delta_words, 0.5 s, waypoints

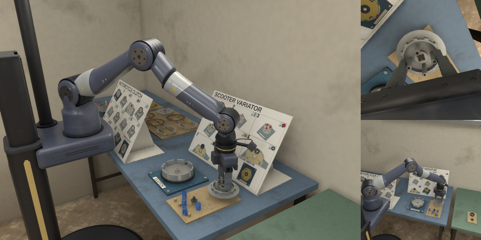R 136 572 868, -1 100 0, 18 0 -98, 57. Base. Camera 639, -1 37 93, 100 2 0

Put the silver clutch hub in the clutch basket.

R left 68 up 40 away 55 cw 10 close 9 B500500500
